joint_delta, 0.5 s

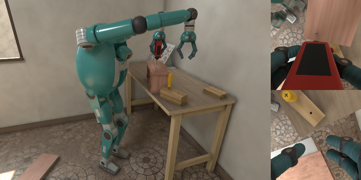R joints 114 14 -76 34 101 -98 23, 562 38 1096, 2 1 -100, 93 37 2, 30, tips 0 -24 146, 12 23 147, -12 23 147. L joints 107 66 -74 121 -67 88 114, 345 133 1083, -3 -3 -100, 81 59 -4, 35, tips 0 25 144, 12 -27 146, -12 -26 146. Torso joints 484. Base. Camera 729 -1020 1325, -40 82 -41, 90 44 1

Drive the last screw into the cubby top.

R503498500494500499497501t500499500i500501499m500501499 L489499492511485491498485t500456474i500539483m500539483 T499 B500500500
